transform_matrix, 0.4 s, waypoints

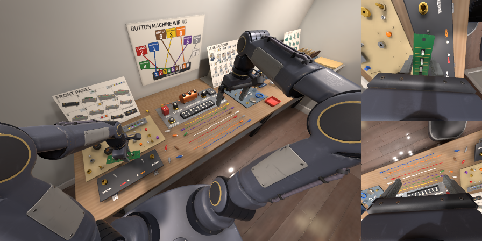R 380 -367 355, 0 0 -100, 0 100 0, 110. L 391 154 114, 1 3 -100, -99 14 0, 43. Base. Camera 46 -25 704, 62 -20 -75, -31 -95 0
right matrix: -1.000 0.000 -0.003 0.380 0.000 1.000 0.002 -0.367 0.003 0.002 -1.000 0.355; gripper: 0.110
left matrix: -0.136 -0.991 0.007 0.391 -0.990 0.136 0.031 0.154 -0.032 -0.002 -1.000 0.114; gripper: 0.043
base: 0.000 0.000 0.000

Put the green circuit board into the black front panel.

right matrix: -1.000 0.000 -0.001 0.380 0.000 1.000 0.001 -0.367 0.001 0.001 -1.000 0.355
left matrix: 0.232 -0.973 -0.005 0.356 -0.972 -0.232 0.040 0.144 -0.040 -0.004 -0.999 0.091; gripper: 0.033
base: 0.000 0.000 -0.001
